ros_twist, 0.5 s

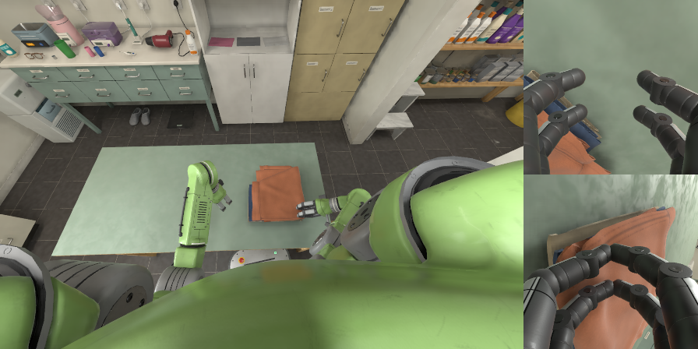R 269 -230 65, 14 78 -61, 11 60 79, 0, tips 18 -5 145, 18 5 146, -18 7 146, -18 -3 145. L 374 120 132, 0 1 -100, 77 63 0, 44, tips 18 30 147, 18 -30 147, -18 -30 146, -18 30 146. Base. Head -12 63. Camera 93 -13 872, 45 -9 -89, -20 -98 0

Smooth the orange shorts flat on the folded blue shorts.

right_twist: {linear: {x: 0.000, y: 0.001, z: -0.010}, angular: {x: 0.00, y: 0.00, z: 0.00}}
right_gripper: {position: 0.000}
right_thumb: {thumb_x: 0.000, thumb_y: 0.000, thumb_z: 0.000}
right_index: {index_x: 0.000, index_y: -0.002, index_z: -0.001}
right_middle: {middle_x: 0.000, middle_y: 0.000, middle_z: 0.000}
right_ring: {ring_x: 0.000, ring_y: 0.002, ring_z: -0.001}
left_twist: {linear: {x: 0.000, y: 0.000, z: 0.000}, angular: {x: 0.00, y: 0.00, z: 0.00}}
left_gripper: {position: 0.044}
left_thumb: {thumb_x: 0.000, thumb_y: 0.000, thumb_z: 0.000}
left_index: {index_x: 0.000, index_y: 0.000, index_z: 0.000}
left_middle: {middle_x: 0.000, middle_y: 0.000, middle_z: 0.000}
left_ring: {ring_x: 0.000, ring_y: 0.000, ring_z: 0.000}
cmd_vel: {linear: {x: 0.000, y: 0.000}, angular: {z: 0.000}}
head: {pan: 0.00, tilt: 0.00}
